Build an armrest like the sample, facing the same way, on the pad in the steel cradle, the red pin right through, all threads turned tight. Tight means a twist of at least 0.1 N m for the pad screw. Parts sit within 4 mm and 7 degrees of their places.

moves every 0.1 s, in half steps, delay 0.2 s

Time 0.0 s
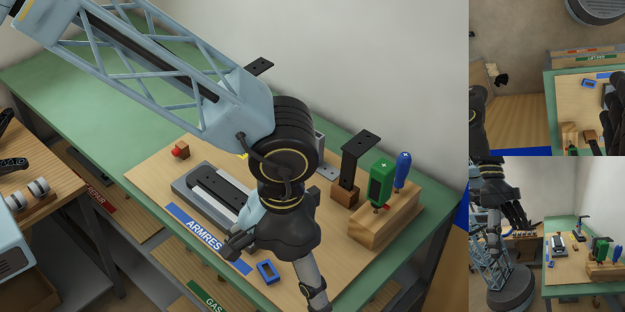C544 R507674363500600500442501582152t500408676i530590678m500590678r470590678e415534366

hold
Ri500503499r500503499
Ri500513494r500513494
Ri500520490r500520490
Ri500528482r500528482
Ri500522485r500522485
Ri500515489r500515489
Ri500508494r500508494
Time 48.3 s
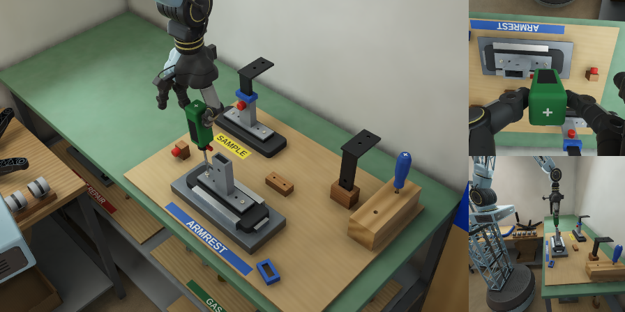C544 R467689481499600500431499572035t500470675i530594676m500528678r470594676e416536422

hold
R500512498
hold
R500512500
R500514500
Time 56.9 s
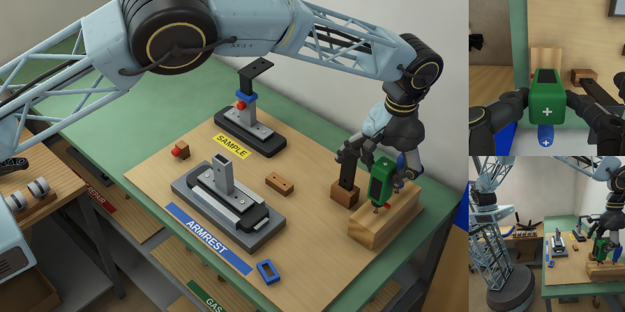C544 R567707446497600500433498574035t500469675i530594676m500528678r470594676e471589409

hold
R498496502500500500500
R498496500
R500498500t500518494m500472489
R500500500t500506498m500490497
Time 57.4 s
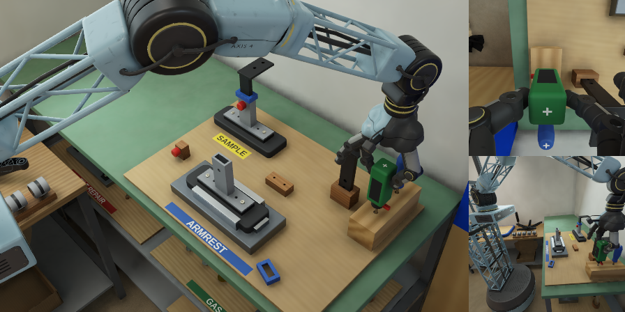C544 R567708446497600500433498575035t500469675i530594676m500528678r470594676e471589409

R500500500t500499500m500500501
Rm500501500
Rt500499500
Rm500500499
R498498500t500497500m500502500
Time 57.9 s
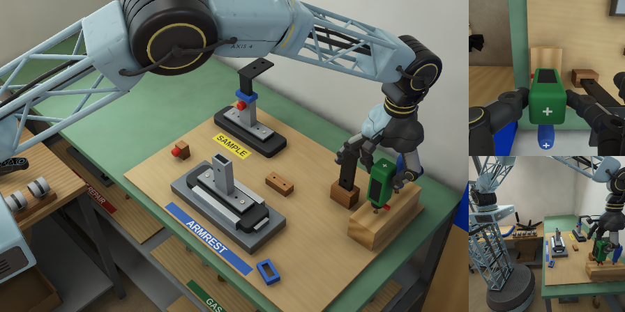C544 R567708446497600500433498575040t500467676i530594676m500531679r470594676e471589409

Rt500493500i500510495m500507499r500510495
Rt500488500i500519489m500511499r500519489
Rt500488500i500520489m500511499r500520489
Rt500493500i500519487m500507500r500519487
R500500500i500512491m500503500r500512491
R500494500t500498500i500509493m500502500r500509493
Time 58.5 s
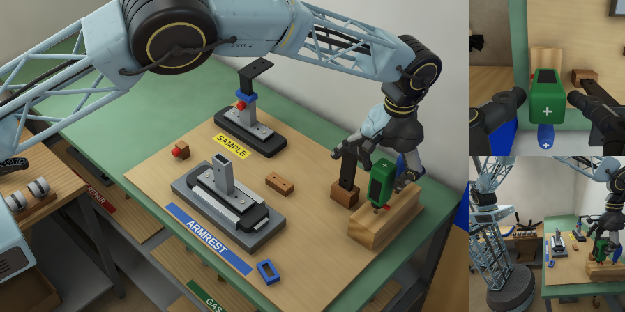C544 R567708446497600500433498575059t500458676i530610668m500540678r470610668e471589409

R500476500t500498500m500502500
R494460498500504500500
R480452491500516500500i500501499r500501499
R461466482500532500500
R439502473498552500500
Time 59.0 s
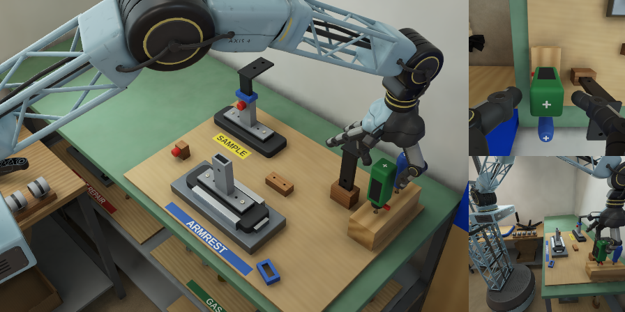C544 R567703445497600500434498575067t500454676i530624657m500544678r470624657e470586409

R422536466498566500500
R416550465498570500500
R416548461500570500500e465456516
R416548461500568500500e467462518
R416548463498568500500
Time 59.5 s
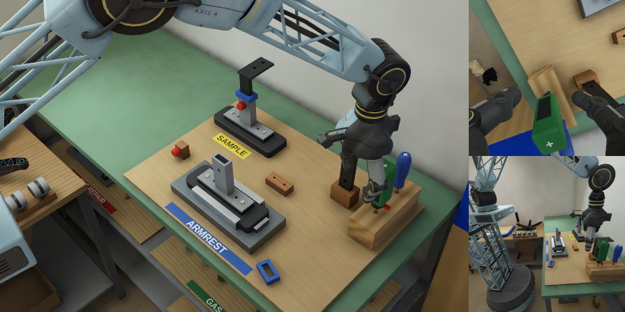C544 R550706438498600500478499598067t500454676i530625657m500544678r470625657e460571409

R416550463498570500500
R416548463498570500500
R416548463498570500500
R418548464498568500500
R416550463500568502500
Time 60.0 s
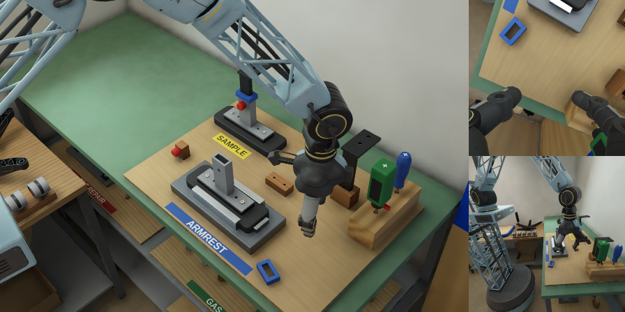C544 R527719428500600501544499590067t500454676i530625657m500544678r470625657e453563414

R422552466500564502500
R437560473498550500500
R459564482498534500500
R478558493500518500500
R494542498500506500500
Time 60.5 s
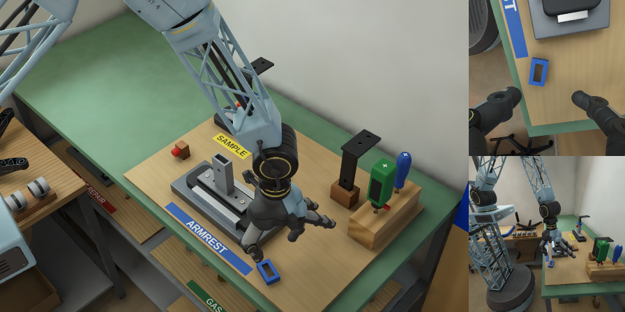C544 R506734419500600500587499549067t500454676i530625657m500544678r470625657e451563418

R498524500
R500512502
hold
hold
hold
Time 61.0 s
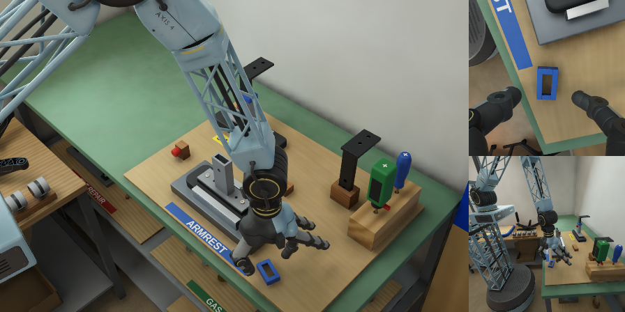C544 R503744418500600500591500542067t500454676i530625657m500544678r470625657e456569419

R500518502t500501500m500499500
R500538502t500504500m500496500
R500540502t500508500m500492500
R498530500t500511500m500489500
R498516500t500512500m500488500
